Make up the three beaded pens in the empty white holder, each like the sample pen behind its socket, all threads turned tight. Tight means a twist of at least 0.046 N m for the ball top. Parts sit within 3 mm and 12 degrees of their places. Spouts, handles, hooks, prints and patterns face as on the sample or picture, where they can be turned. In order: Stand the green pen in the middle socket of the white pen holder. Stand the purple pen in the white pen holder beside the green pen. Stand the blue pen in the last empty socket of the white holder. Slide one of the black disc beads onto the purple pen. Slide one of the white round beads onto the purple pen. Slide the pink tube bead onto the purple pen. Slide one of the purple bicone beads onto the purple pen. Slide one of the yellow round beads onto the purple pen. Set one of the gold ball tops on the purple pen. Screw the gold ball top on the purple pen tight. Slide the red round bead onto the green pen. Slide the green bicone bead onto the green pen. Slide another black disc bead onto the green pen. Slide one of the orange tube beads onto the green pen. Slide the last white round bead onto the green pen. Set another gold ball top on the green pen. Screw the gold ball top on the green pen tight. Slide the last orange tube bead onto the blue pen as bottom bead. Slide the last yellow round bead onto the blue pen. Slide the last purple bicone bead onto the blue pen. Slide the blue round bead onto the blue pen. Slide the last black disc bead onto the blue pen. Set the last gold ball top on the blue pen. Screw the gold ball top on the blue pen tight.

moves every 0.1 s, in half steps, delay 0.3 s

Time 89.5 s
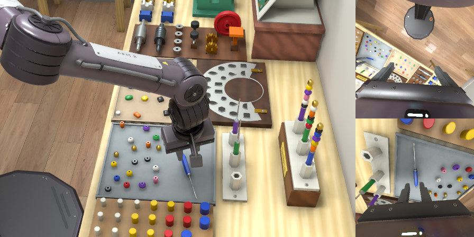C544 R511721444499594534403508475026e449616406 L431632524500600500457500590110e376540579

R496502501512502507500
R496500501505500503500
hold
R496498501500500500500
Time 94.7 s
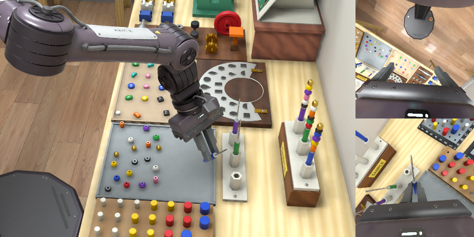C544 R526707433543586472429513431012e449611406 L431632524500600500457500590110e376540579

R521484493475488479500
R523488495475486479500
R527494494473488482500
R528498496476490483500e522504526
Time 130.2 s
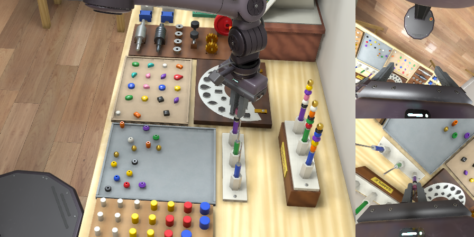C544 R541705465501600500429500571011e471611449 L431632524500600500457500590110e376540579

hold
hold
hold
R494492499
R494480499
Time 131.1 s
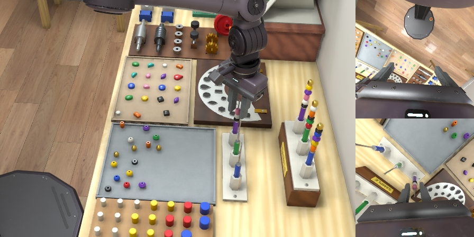C544 R541701465501600500429500571025e471609448 L431632524500600500457500590110e376540579

R425508513498474500500
R411534516500470500500
R412542518502468500500
R412546518500468500500e482510457
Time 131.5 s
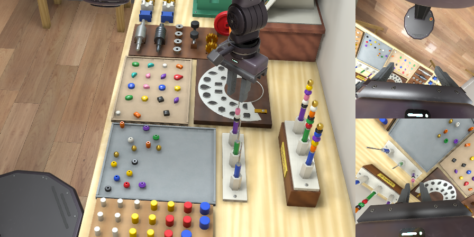C544 R533693467500600499422501563025e468603436 L431632524500600500457500590110e376540579

R410546521500468502500e486508466
R412544520500470502500e488510474
R412546518500470500500e486520476
R412546518500468500500
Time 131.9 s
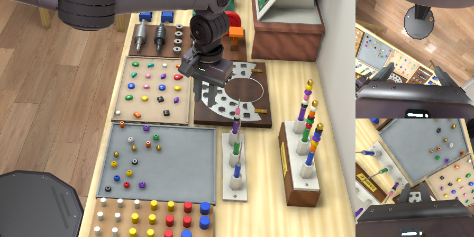C544 R514704471500600500409500542025e463605424 L431632524500600500457500590110e376540579

R413546516500468500500
R420550517500472500500
R427552515500474500500
R451544511500482500500
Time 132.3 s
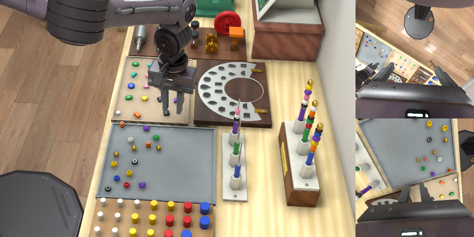C544 R497713474501600500402501522025e460609419 L431632524500600500457500590110e376540579

R477534505
R492518502500498502500
hold
R498498500
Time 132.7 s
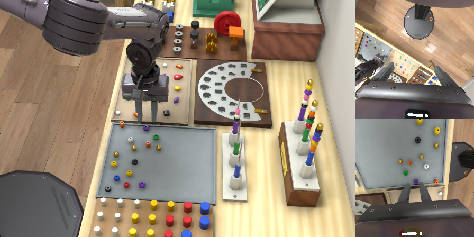C544 R484724477501600499400501506025e461613420 L431632524500600500457500590110e376540579

hold
hold
hold
hold
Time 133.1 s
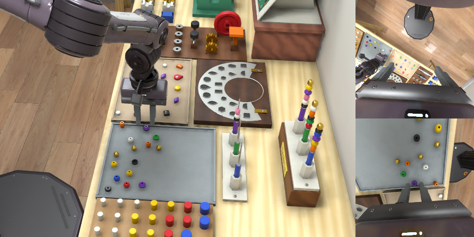C544 R484725477500600500400500505025e461614421 L431632524500600500457500590110e376540579

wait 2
R498498500
hold
R498498500
hold
R498498500
R498500500
R498510500
R498522500
R498528500
R498526500
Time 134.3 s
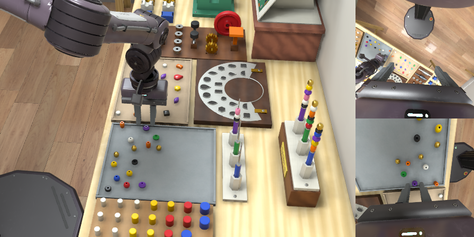C544 R484727477500600500400500505025e461614421 L431632524500600500457500590110e376540579

R498514500
hold
hold
R498498500501500498487
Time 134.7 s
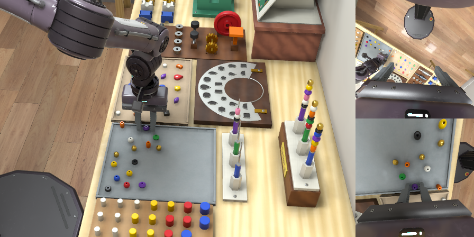C544 R485732477500600500400500505025e462617423 L431632524500600500457500590110e376540579

hold
R498498500500500500500
R498498500
hold
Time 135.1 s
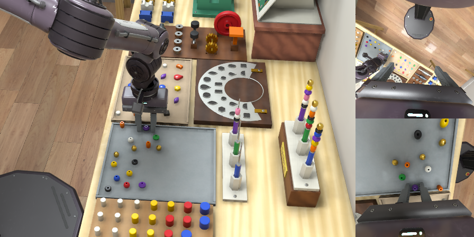C544 R484732477500600500400500505025e461617422 L431632524500600500457500590110e376540579

hold
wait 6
R498480500
R500460500e498478492
R514436497500502500500
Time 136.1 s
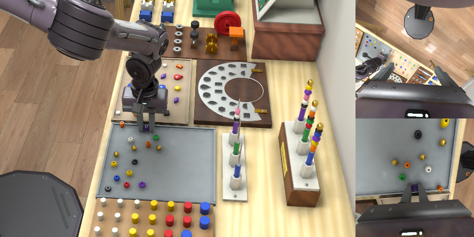C544 R485732477500600500400500505016e461617422 L431632524500600500457500590110e376540579

R532422495500504500500
R555424489498508500500
R573434485498512500500
R580438483500514500500
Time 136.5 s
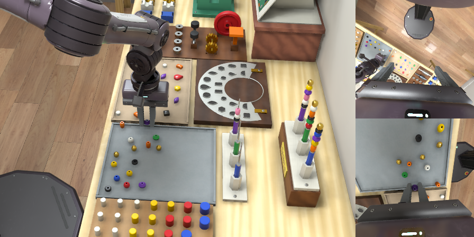C544 R487722476501600501400501506016e460611419 L431632524500600500457500590110e376540579

R580438483500512500500
R580438483500512500500
R580438483500512498500e518476535
R580438483498512499500e523474546
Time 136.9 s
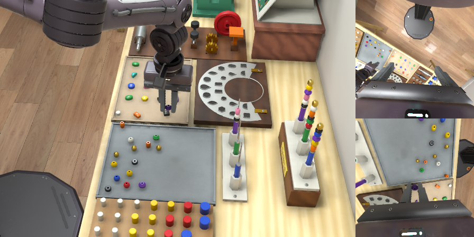C544 R504707473500600500401500515016e461607421 L431632524500600500457500590110e376540579

R582440483498512500500e525480554
R585454484500512500500e529488571
R583470485500510500500e529486590
R565484489498508499500
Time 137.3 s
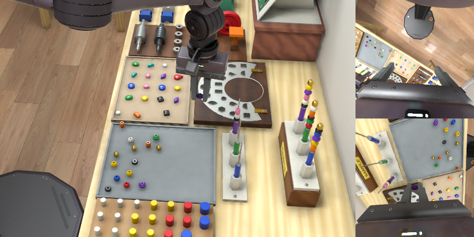C544 R523693469500600500403500524016e466602429 L431632524500600500457500590110e376540579

R546488493499506496500
R520494497
R501498498
hold
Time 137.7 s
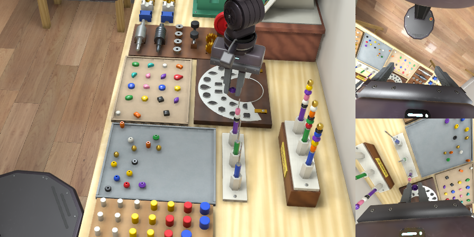C544 R540688466500600500405500531016e470601445 L431632524500600500457500590110e376540579

hold
hold
hold
R496498501
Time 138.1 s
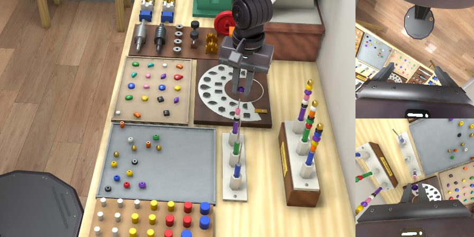C544 R542688466500600500405500532016e471601446 L431632524500600500457500590110e376540579

hold
hold
hold
hold
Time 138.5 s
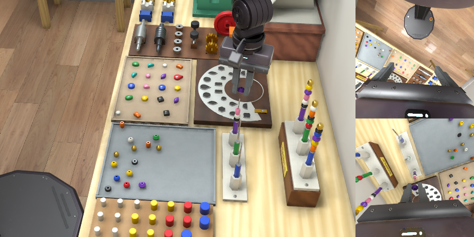C544 R542688466500600500405500532016e471601447 L431632524500600500457500590110e376540579

R492496502
hold
hold
R494498499
hold
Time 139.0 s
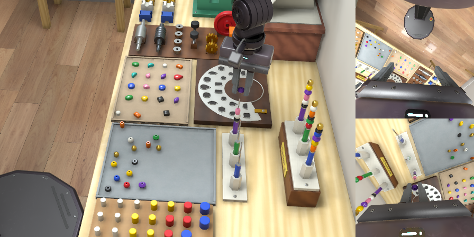C544 R541687466500600500405500532016e470601446 L431632524500600500457500590110e376540579

hold
R496508499
R495518497
R493520497
R496516499
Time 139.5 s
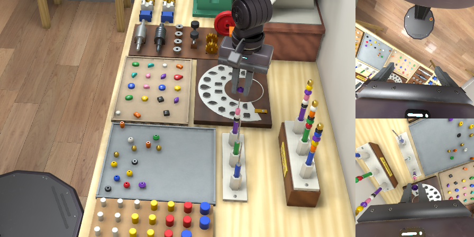C544 R541688466500600500405500532016e471601446 L431632524500600500457500590110e376540579

R496514499
R494514501
R494520501
R494528501
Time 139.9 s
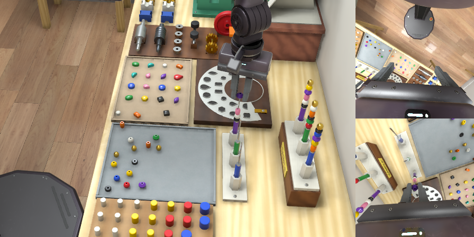C544 R541693465500600500405500532016e471604446 L431632524500600500457500590110e376540579

R496528501
R496522501
R494510499
R494500501
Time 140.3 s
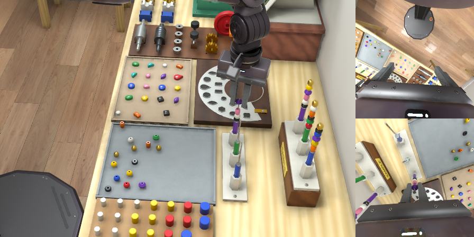C544 R541699465500600500405500532016e471607448 L431632524500600500457500590110e376540579

hold
hold
hold
R496500501500500500510
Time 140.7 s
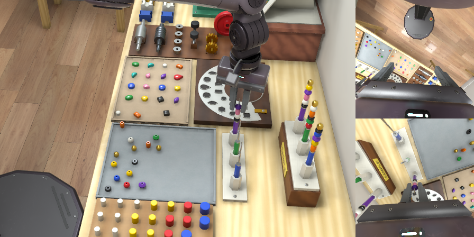C544 R541700465500600500405500532016e471608447 L431632524500600500457500590110e376540579

R496500499500500500509
hold
hold
R494498501
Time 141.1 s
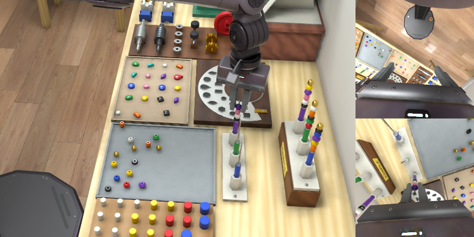C544 R541700465500600500405500532016e471608448 L431632524500600500457500590110e376540579

hold
R494494501
R494478501
R492462500
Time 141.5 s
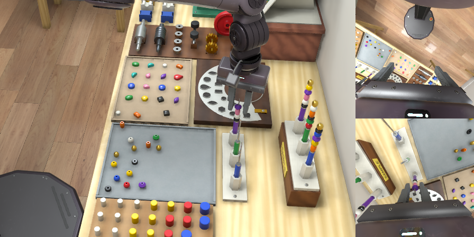C544 R541701465500600500405500532025e471608448 L431632524500600500457500590110e376540579

R476452493500504500500
R455456484500508500500
R432488473500512500500
R414526467500516500500e465502410
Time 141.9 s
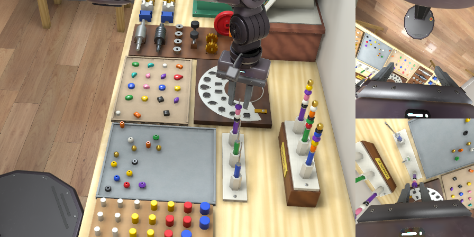C544 R540694465500600500406500533025e470604443 L431632524500600500457500590110e376540579

R407542464500518500500
R408542466500518500500
R408542468500518502500
R408542466500518502500
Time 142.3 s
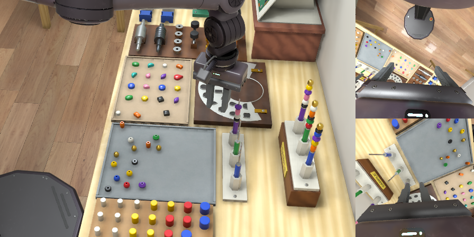C544 R523697457501600500410501544025e462603422 L431632523500600500457500590110e376540579

R408542466500518500500
R408542466500518500500e449510450
R409540464500518500500
R409542464500518500500
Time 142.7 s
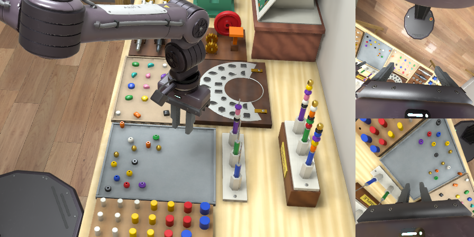C544 R503707449501600500417501556025e450608406 L431632524500600500457500590110e376540579

R412548467500516502500
R421548471500514502500
R448542479500510500500
R473536490500506500500
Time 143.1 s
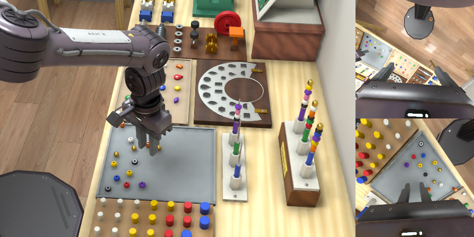C544 R483717441500600500426500567025e438609397 L431632524500600500457500590110e376540579

R489520498
hold
hold
hold
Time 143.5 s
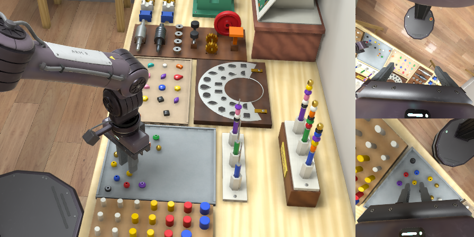C544 R476725438500600500429500571025e435610395 L431632524500600500457500590110e376540579

hold
hold
hold
hold
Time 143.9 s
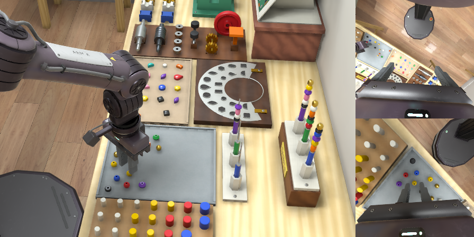C544 R476725438500600500429500571025e435610395 L431632524500600500457500590110e376540579

hold
R499500502
R500500502
hold
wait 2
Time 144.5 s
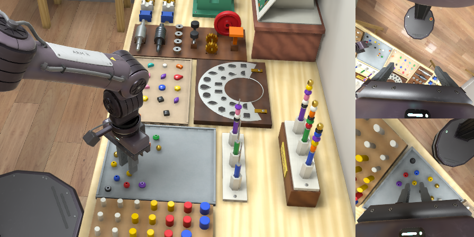C544 R476725439500600500429500571025e436610395 L431632524500600500457500590110e376540579

R498510499
R498522499
R498526500
R500524502
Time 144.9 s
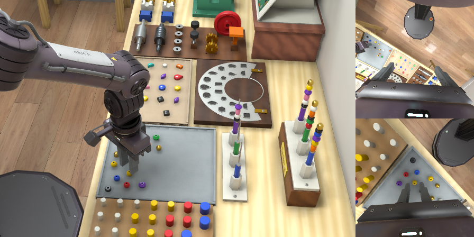C544 R476727438500600500429500571025e436610396 L431632524500600500457500590110e376540579

R498514500
hold
hold
R496498501500500500485
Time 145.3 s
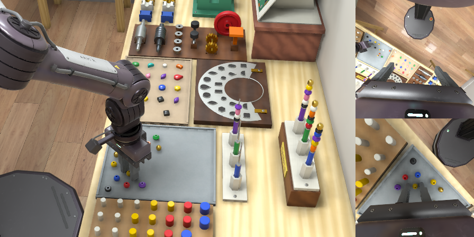C544 R477732438500600500429500571025e439611398 L431632524500600500457500590110e376540579

hold
hold
hold
hold
